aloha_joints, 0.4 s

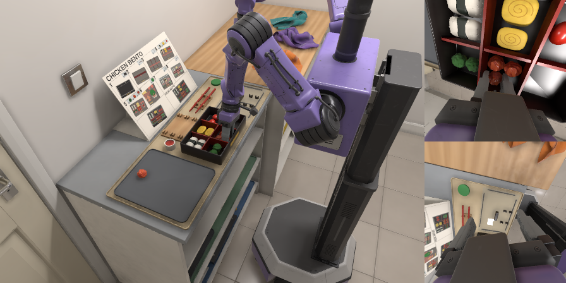R joints 159 39 25 109 110 84 -103, 464 -260 217, 0 0 -100, -93 -37 0, 94. L joints 140 -1 32 119 -36 -52 82, 384 120 34, 0 26 -97, -1 -97 -26, 28. Torso joints 740. Base. Camera 34 916 850, 34 -64 -69, -90 -43 -4
[2.446, -0.025, 0.553, 2.081, -0.623, -0.906, 1.437, 0.30, 2.769, 0.678, 0.433, 1.906, 1.913, 1.472, -1.800, 1.00, 0.740, 0.000, 0.000, 0.000]

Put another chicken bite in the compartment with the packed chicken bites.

[2.457, -0.017, 0.559, 2.083, -0.611, -0.919, 1.433, 0.46, 2.769, 0.678, 0.433, 1.906, 1.913, 1.472, -1.800, 1.00, 0.740, 0.000, 0.000, 0.000]
